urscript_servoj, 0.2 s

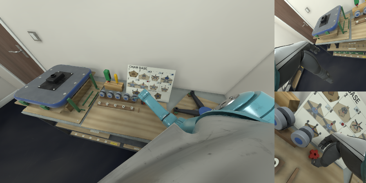R joints 11 12 -3 84 -16 -67 53, 470 -360 63, 1 0 -100, 70 -71 0, 52, tips 16 13 124, 21 80 125, 4 80 125. L joints -8 54 30 129 58 -88 17, 366 422 349, 0 0 -100, -100 0 0, 96, tips 15 12 123, 21 -106 124, 4 -106 125. Torso joints 445. Base. Head -34 48. Camera 95 -44 720, 55 -37 -74, -56 -83 0
servoj([0.1838, 0.2062, -0.0578, 1.4734, -0.2877, -1.1771, 0.9254]) # right
rq_move(116) # right
set_thumb([0.016, 0.013, 0.124]) # right
set_index([0.021, 0.080, 0.125]) # right
set_middle([0.004, 0.080, 0.125]) # right
servoj([-0.1405, 0.9437, 0.5271, 2.2593, 1.0047, -1.5428, 0.2908]) # left
rq_move(0) # left
set_thumb([0.015, 0.012, 0.123]) # left
set_index([0.021, -0.106, 0.124]) # left
set_middle([0.004, -0.106, 0.125]) # left
set_torso([0.445])
set_base([0.000, 0.000, 0.0000])
set_head([-0.5945, 0.8381])

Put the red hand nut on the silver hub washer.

servoj([0.1923, 0.2032, -0.0729, 1.3764, -0.3070, -1.0937, 0.9696]) # right
rq_move(115) # right
set_middle([0.004, 0.081, 0.125]) # right
set_base([0.000, 0.000, 0.0001])
set_head([-0.5931, 0.8381])
